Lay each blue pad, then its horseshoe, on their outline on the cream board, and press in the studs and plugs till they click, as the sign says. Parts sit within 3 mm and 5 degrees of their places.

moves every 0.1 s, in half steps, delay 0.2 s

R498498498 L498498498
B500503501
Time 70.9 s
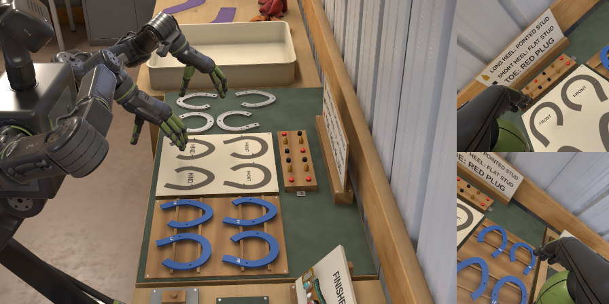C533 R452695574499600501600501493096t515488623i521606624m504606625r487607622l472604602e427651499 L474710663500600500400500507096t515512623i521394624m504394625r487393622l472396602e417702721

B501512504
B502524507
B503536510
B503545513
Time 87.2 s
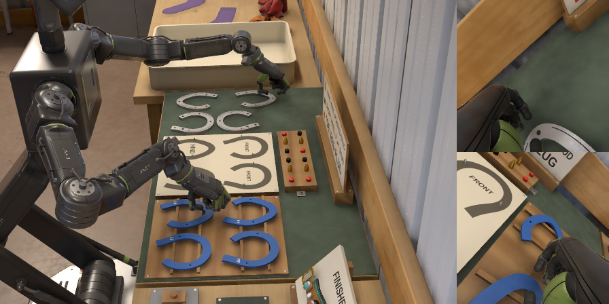C533 R478762592498600500600502505016t517525607i517569608m506544574r490540566l479539560e414703525 L528763755500600500400500505016t517475606i517431608m506457574r490460566l478460560e428720760

R500512496
R498512498
R496508500
hold
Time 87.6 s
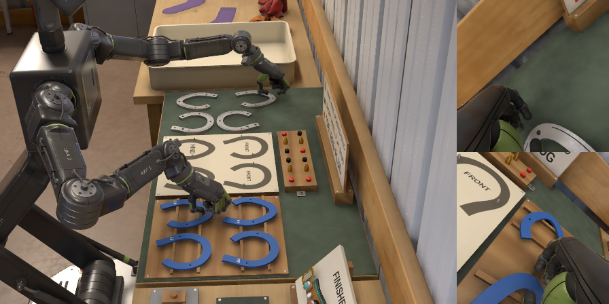C533 R478764591498600500600502502016t517525607i517569608m506544574r490540566l479539560e414704525 L528763755500600500400500505016t517475606i517431608m506457574r490460566l478460560e428720759

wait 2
R500498500t501505500i501495500
hold
Ri501495500
Rt500502500i500495500
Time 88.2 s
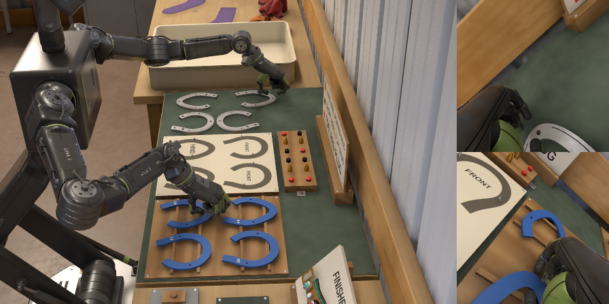C533 R478765591498600500600502502013t517527607i518567608m506544574r490540566l479539560e414704526 L528763755500600500400500505016t517475606i517431608m506457574r490460566l478460560e428720759

Ri500495500
Ri499500500
Rt500500499i500498499m500500499l500500499
Rt500503498i501496498m500500497r500501498l500500498
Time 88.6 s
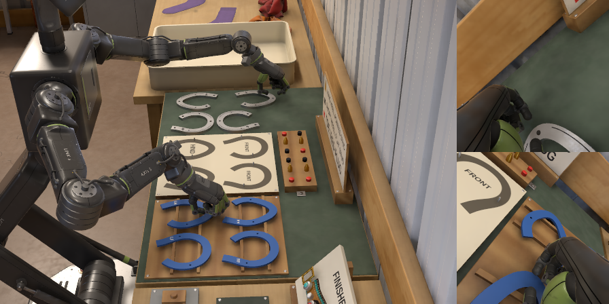C533 R478765592498600500600502502009t517529607i518562608m506543574r490540566l479539560e414704526 L528763755500600500400500505016t517475606i517431608m506457574r490460566l478460560e428720759

Rt500504497i501494497r500500497l501500497
R498494500m500500497r500500497
R498476502t500506498i501492497m500500497r500500497l501501497
R499460510m500500497r500500497
R498460542t500506497m500500497r500500497l500500498
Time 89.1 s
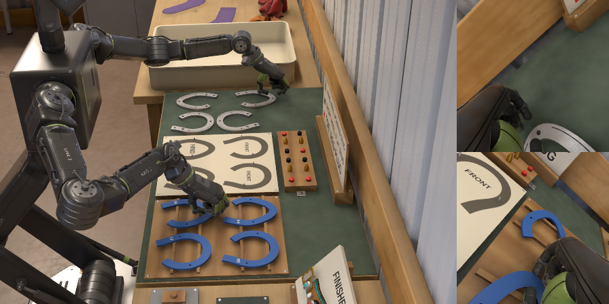C533 R478764592498600500600502502008t518530607i518563608m506544571r490540563l479539557e414704525 L528763755500600500400500505016t517475606i517431608m506457574r490460566l478460560e428721759

R497470576m500500497r500500497l500500498
R497482596
R498490602m500500497r500501498l500501498
R496496604
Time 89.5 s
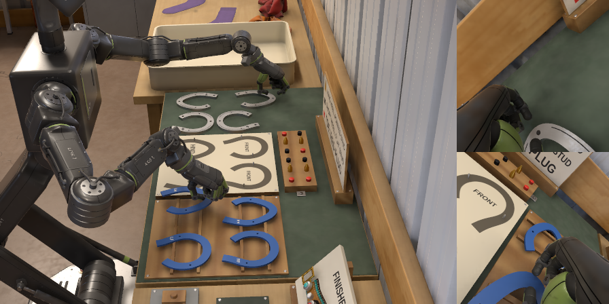C533 R478757603498600500600502502008t518530607i518562608m506544567r490540559l479540554e426708533 L528763755500600500400500505016t517475606i517431608m506457574r490460566l478460560e428720759

R496498604502500500500e576524586
R494498606m500501498r499501498l500501499
R496498604
R496498606
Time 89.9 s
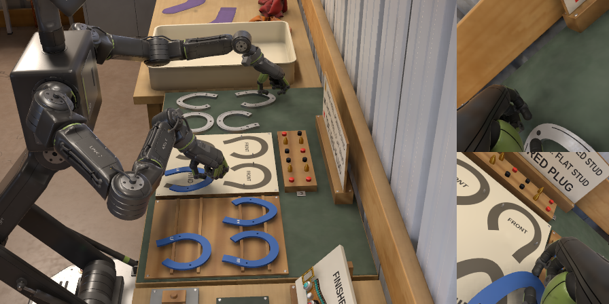C533 R478756626498600500600502502008t518530607i518562608m506544564r490541558l479541552e443714551 L528763755500600500400500505016t517475606i517431608m506457574r490460566l478460560e428720760

R496498604500498500500r500502499l500501499
R494498604e538508606
R494498602e530502603
R496498598e520504600
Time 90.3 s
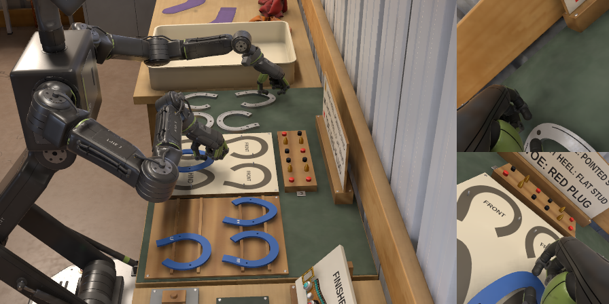C533 R477756649498600500600502503009t518530607i518562608m506545563r490542556l478542551e453718575 L528763755500600500400500505016t517475606i517431608m506457574r490460566l478460560e428720760

R495502588e511504592
R496512564
R498518538
R499514514
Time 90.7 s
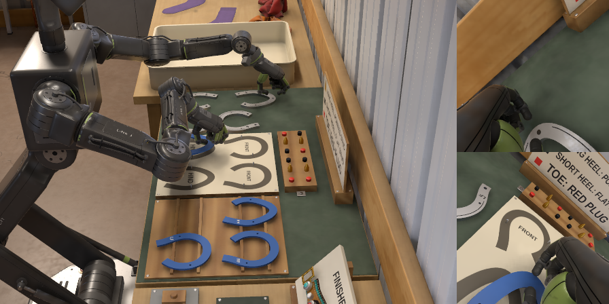C533 R477757670498600500600502503009t518530607i518562608m506545563r490543556l478542551e456719594 L528763755500600500400500505016t517475606i517431608m506457574r490460566l478460560e428720760

R498504502
hold
hold
hold
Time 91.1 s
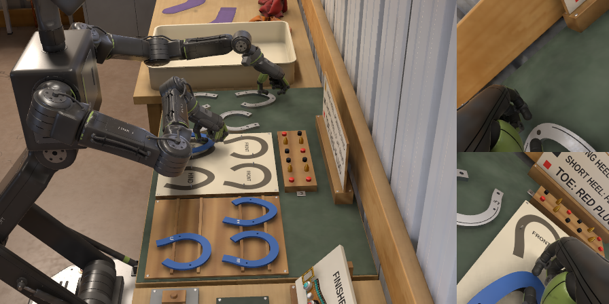C533 R477760673498600500600502503009t518530607i518562608m506545563r490543556l478542551e455720596 L528763755500600500400500505016t517475606i517431608m506457574r490460566l478460560e428720760

hold
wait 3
R498500496502498502500 L498508500
R498504496506494505500 L498520500
R498506496 L498528498
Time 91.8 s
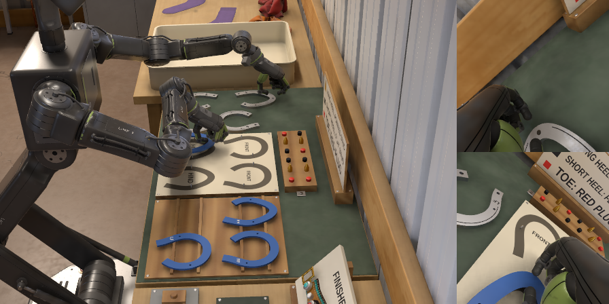C533 R477760673498600501600502503009t518530607i518562608m506545563r490543556l478542551e455720595 L528764755500600500400500505016t517475606i517431608m506457574r490460566l478461560e428720759

R498506498 L500528498
R498508500 L498518500
R498510500 L498504498
R498512498
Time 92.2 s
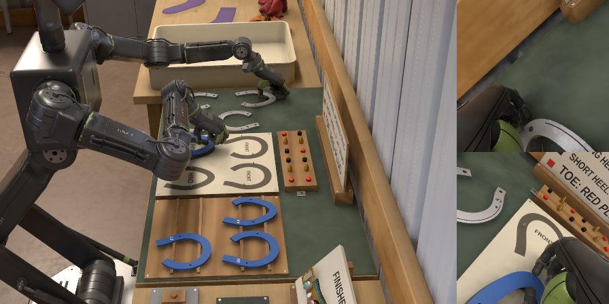C533 R477762673496600502600504505009t518530607i518562608m506545563r490543556l478542551e455721593 L528769755500600500400500505016t517475606i517432607m506457574r490460566l478460560e428722758

R498514498
Li500499501
R498502498
hold
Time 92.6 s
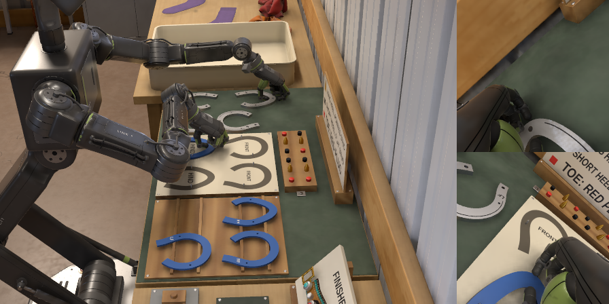C533 R476765673496600502600504505009t518530607i518562608m506545563r490543556l478542551e454723593 L528769755500600500400500505016t517475606i517432607m506457574r490460566l478460560e428722758

Lt500500501
Rt499505497i501494497 Lt501495501i500504501
Rt500502499i501498499 L496500498t501495500
R498496498t500499500i500501500 L494502497i501505500
Rt500496500i500503500 Lt500501500i501505500
Rt499494500i499506500 Lt500503500i501505500
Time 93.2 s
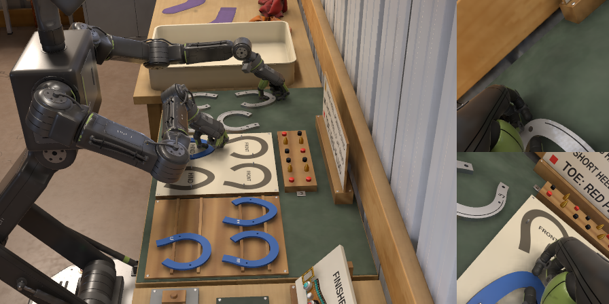C533 R476765673496600502600504505009t518530607i518562608m506545563r490543556l478542551e454723593 L528769755500600500400500505011t517472607i517435608m506457574r490460566l478461560e428722758

R500496498t499496500i499506500m500499505r500498504l501498503 Lt500502500i499500500
R500490498i499504499m500498507r500499504l501497504 Lt500497499i500503499m500500499r500500499l501500499
R498474496t500500499m500499508r500498507l500499503 Lt501491497i501507496m500500497r500500497l501500497
R501460488m500500506l501498503 Lt501489496i502510495
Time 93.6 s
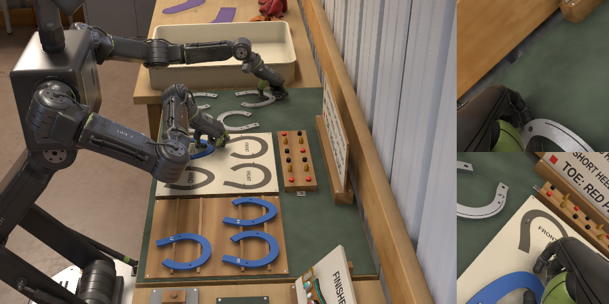C533 R477764673496600502600504505016t517524607i517568608m506544566r490542558l478541552e454722593 L528769755500600500400500505011t517473606i518438607m506457574r490460566l478460560e428723758

R514460459m500501504r500500504l501498503e509474465 Lm500500497r500500497l500500497
R525470428r500500502l501498503 L498498498t501489496i502512495m500500497r500500497l500500498
R531482409r500500502l500500502 L498480498m500500497l500500498
R534490403m500500501 L496460496m500500497r499500497l501499498
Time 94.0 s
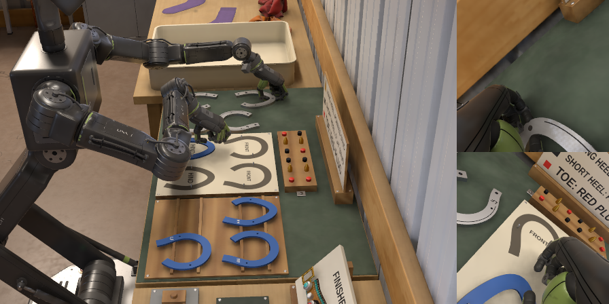C533 R479757667496600502600504505017t517524606i517569608m506543573r490541564l479538557e455718585 L528769755500600500400500505008t518470606i518438607m506457571r491460563l479460556e428723758

R534494401498500500500r500500501l500501501 L489440485500498498500e494480518
R534496401r500500501 L479438472t500488493m500500497r500499497l500499498
R534496399l500500501e468480414 L465450448
R534500401l500500501e464480420 L455468429500498502500m500500497r500499498l500500498
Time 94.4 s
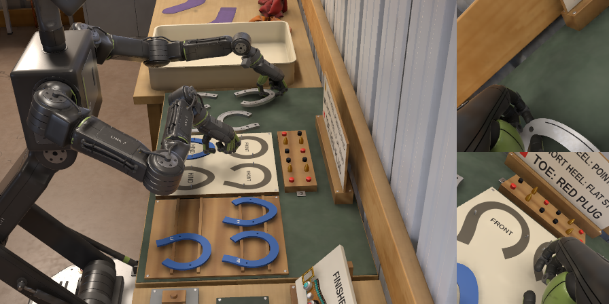C533 R487755646496600502600504505017t517524606i517569608m506544574r490541565l479539558e450715565 L526761753500600500400500504008t519471608i518439608m506457567r490460560l479459554e426720762

R536498399e461480428 L448484417
R534498399498502498500e458482434 L444492412500498502500m500499498r499499498l500499498
R534498399e458478438 L443498410500498502500
R536498401 L444496412500498500500
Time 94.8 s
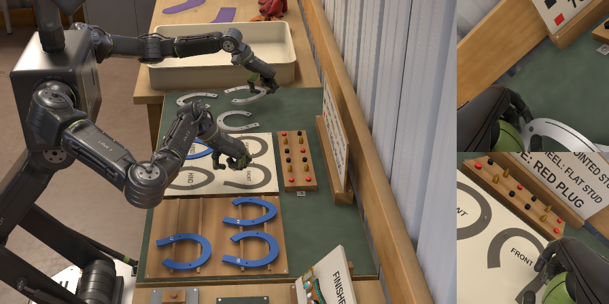C533 R494755625496600502600504505017t517524606i517569608m506544574r490541566l478539559e442711549 L517755738500600500400500503008t519470607i518439608m506457564r490459557l479459552e421722764

R536498399 L443496410500498502500
R534498399 L443496410500498502500
R534498399 L445498410500498502500
R536498401498500498500 L445498410
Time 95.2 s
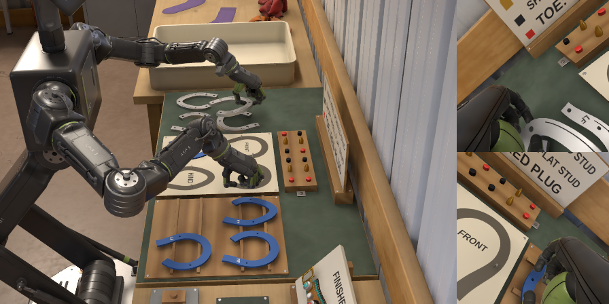C533 R502755603497600501600503505017t517524606i517569608m506544574r490541566l478539559e432707537 L505755719500600500400500501008t519470607i518439608m506456563r490458556l478458551e420726763

R534498401 L444498412500498502500
R534498401 L444498414
R534498403 L444498414500498500500
R533500405e487486489 L446498414500498500500
